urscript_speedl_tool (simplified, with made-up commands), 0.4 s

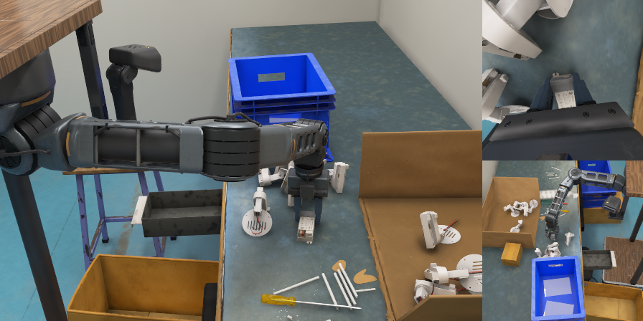R 129 772 1115, -1 100 0, 98 0 -19, 39. Camera 881, -2 48 88, 100 5 0

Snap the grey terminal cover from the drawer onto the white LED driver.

speedl(in_tool([-0.006, 0.000, -0.012, -0.01, 0.16, 0.00]), a=5)
rq_move(108)
